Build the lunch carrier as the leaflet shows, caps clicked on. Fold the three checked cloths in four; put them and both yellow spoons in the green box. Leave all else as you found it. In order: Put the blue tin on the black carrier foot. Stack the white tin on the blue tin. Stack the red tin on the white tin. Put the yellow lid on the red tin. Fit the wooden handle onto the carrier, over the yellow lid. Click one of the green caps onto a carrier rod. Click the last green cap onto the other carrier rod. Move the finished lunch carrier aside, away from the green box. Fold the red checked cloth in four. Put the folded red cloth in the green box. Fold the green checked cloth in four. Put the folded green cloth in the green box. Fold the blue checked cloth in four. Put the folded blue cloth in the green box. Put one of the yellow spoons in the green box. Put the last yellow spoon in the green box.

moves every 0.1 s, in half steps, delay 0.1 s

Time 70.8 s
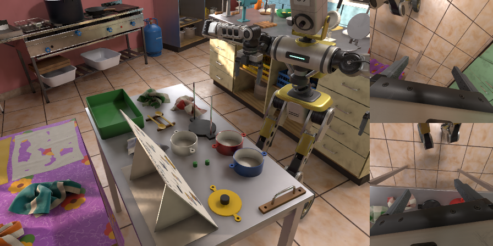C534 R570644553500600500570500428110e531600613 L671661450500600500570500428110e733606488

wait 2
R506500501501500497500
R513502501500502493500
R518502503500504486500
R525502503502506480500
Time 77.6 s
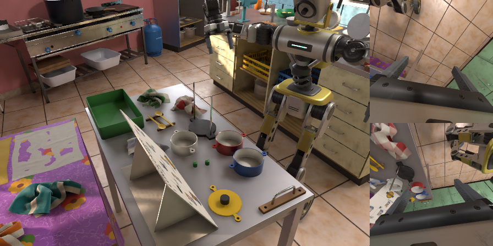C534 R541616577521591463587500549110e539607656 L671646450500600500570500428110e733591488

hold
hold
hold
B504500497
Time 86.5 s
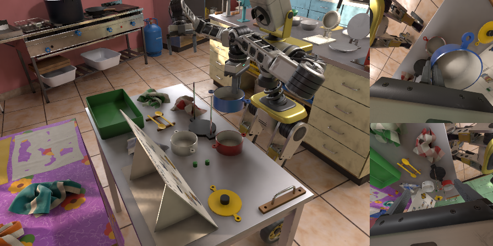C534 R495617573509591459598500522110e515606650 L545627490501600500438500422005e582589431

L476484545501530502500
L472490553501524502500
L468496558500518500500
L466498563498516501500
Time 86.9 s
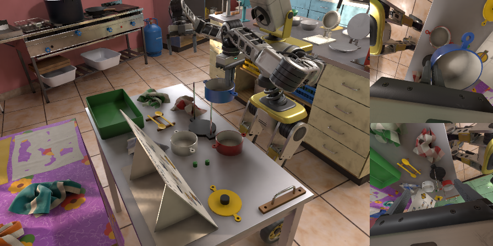C534 R495617573509591459598500522110e515606650 L540624501501600501422501438005e572586438

L464498567499514503500
L464498567501514502500
L465500564500514500500
L468506558500510500500e465492553
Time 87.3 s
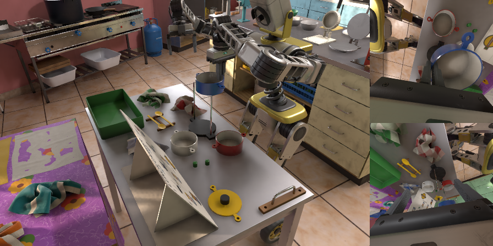C534 R495617573509591459598500522110e515606650 L533624515501600500415501447005e560585450

L474512549501508502500
L484522531499506503500
L491530515499504503500
L496536505501502502500
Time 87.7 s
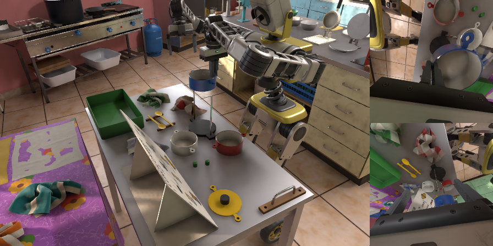C534 R495617573509591459598500522110e515606650 L527627526501600500412501453005e554585460

L501536502
L500526500
L500516500
hold
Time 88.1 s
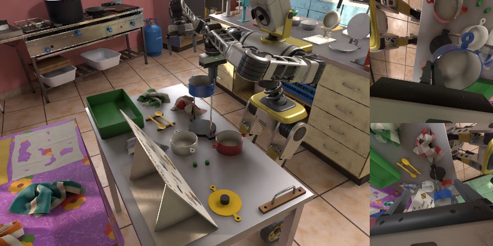C534 R495617573509591459598500522110e515606650 L527634526501600500411501454005e553588460

hold
hold
hold
L502502499
L501504497
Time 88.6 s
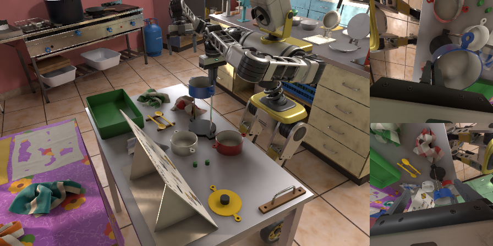C534 R495617573509591459598500522110e515606650 L527635526501600500411501454005e552589460

L501508497498502501500
L502510496498504501500
L502508496500504500500
L501506497
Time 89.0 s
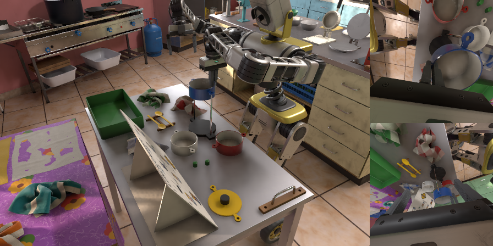C534 R495617573509591459598500522110e515606650 L527637526500600500410500455005e552590459

hold
hold
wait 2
L500502500
L500504500
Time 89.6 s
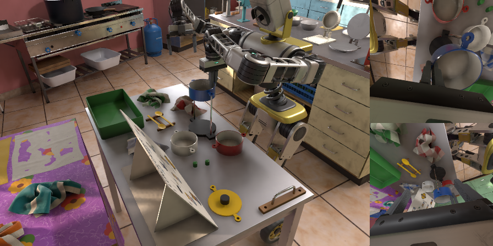C534 R495617573509591459598500522110e515606650 L527638525501600500410501456005e553591458

L500508500
L500510500
L500510500
L499510498
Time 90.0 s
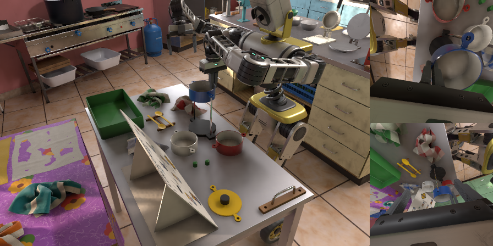C534 R495617573509591459598500522110e515606650 L527640526501600500410501456005e552592458

L499510498
L500510500
L500510500
L498510501
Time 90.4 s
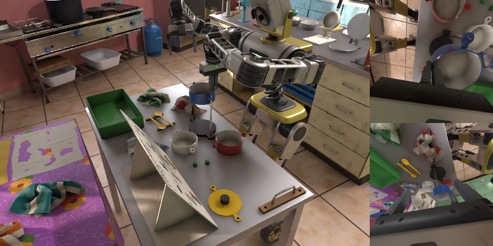C534 R495617573509591459598500522110e515606650 L527643526501600500410501456005e552593458

L500508500
L499504498
hold
L500500500
